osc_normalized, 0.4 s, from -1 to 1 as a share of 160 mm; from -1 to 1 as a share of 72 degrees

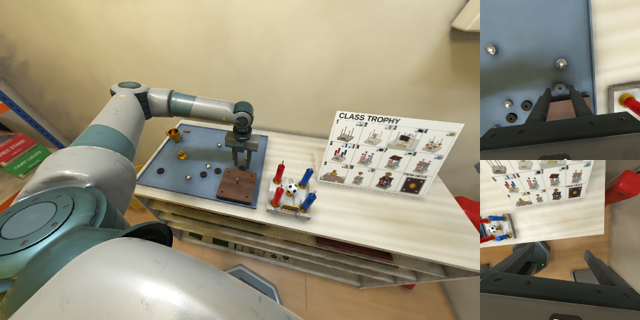R 527 -372 355, 0 0 -100, 0 -100 0, 128. L 540 246 41, 0 0 -100, 25 -97 0, 45. Head 28 49. Camera 124 36 604, 58 31 -75, 47 -88 0

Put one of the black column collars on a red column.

[0.000, 0.000, 0.000, 0.000, 0.000, 0.000, -1.00, -0.006, -0.004, -0.117, 0.000, 0.000, 0.000, 0.29, 0.000, 0.000]
